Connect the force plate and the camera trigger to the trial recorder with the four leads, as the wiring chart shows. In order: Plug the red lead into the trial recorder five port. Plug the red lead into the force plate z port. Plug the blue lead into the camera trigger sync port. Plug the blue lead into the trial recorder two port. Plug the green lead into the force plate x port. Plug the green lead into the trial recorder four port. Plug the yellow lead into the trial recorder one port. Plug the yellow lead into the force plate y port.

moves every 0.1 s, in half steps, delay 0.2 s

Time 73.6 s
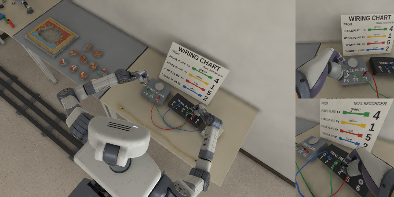C564 R578807378440578516536509593000t514535625i516554626m507545563r489543555l478542551e572774270 L505786420554582480464500407011t515471624i515435626m507457574r490460566l478461559e395752372

R503506497i505474485
R502506499
R500510500499500502500i505474485
R500514500t505526488i504476486
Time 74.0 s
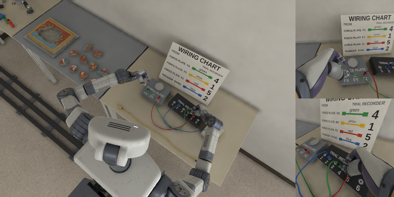C564 R578807378438576518536507593000t513541623i518548624m507545563r489543555l478542551e572774269 L505786420554582480464500407011t515471624i515435626m507457574r490460566l478461559e395752372

R498518499t504520491i503480490m500500501r500500501
R498520499t504515494i502485493m500500502r500499502l501500501
R496522499t503509497i501491496m500499503l501499502
R496522499t503505499i500495498m500499504r500499503l501499503
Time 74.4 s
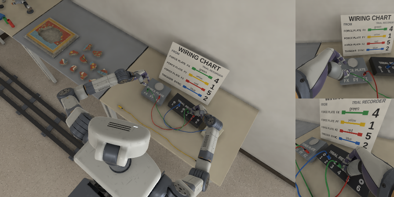C564 R578809378437576518536507593000t513541623i518549625m507545563r489543556l478542551e572774270 L505786420554582480464500407011t515471624i515435626m507457574r490460566l478461559e395752372

R496518499t502505499m500499504r500499503l501499503
Rm500500503r500499503l501499503
R498508499m500500502r500499503
Rt501508497i501493497
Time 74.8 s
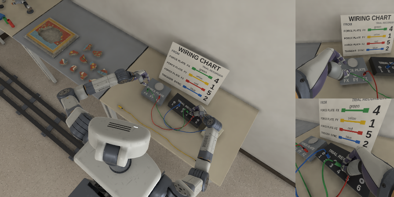C564 R578811378437576518536508593000t515540624i517550625m507544568r490542560l479540554e571775270 L505786420554582480464500407011t515471624i515435626m507457574r490460566l478461559e395752372

Rt501509497i501492497
R502500501t501510497i501490497r500500499
Rt501511496i501489496
Rt502512496i502488495m500500499l500500499
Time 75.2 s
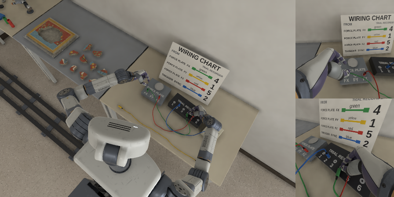C564 R578811378437576518536508593000t515540624i517550625m507544569r490541562l479540556e571775270 L505786420554582480464500407011t515471624i515435626m507457574r490460566l478461559e395752372

R500502500t502514495i502487494
Rt502515495i502486494r500500499
Rt502512495i502489495
Rt501501498i499501499m500500502r500500502l501500502
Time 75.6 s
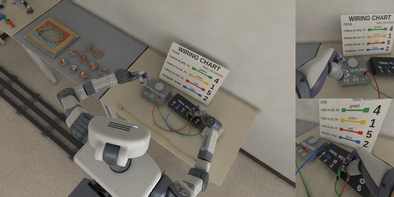C564 R578811378437576518536508593000t514540624i517549625m507544568r490541561l479540555e571775270 L505786420554582480464500407011t515471624i515435626m507457574r490460566l478461559e395752372

Rt500487501i493515501m500500505r500498503l500499504
Rt501484501i497519500m499500506r500498504
Rt501483501i498517500r500499503
Rt500488500i498512500m500500502l501500502
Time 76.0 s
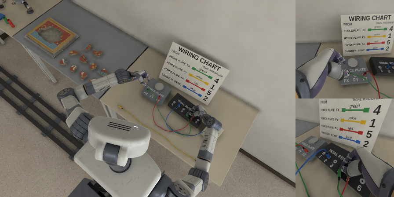C564 R578811378437576518536508593005t515532624i517559625m506544573r490539564l478539558e571775270 L505786420554582480464500407011t515471624i515435626m507457574r490460566l478461559e395752372

Ri498508501r500501501
Rt499500500i498507501r500501501
Rt499503500
Rt500503500
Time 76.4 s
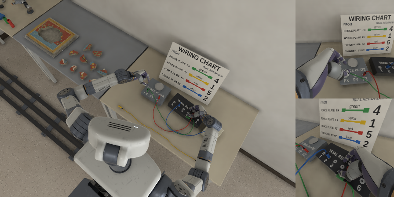C564 R578811378437576518536507593020t515521624i515568625m506544575r490540566l479539560e571775270 L505786420554582480464500407011t515471624i515435626m507457574r490460566l478461559e395752372

R500496500501500496500i499506501
R501484496503500490500
R500472494505500485500i499503501
R500464494505500483500i500497500
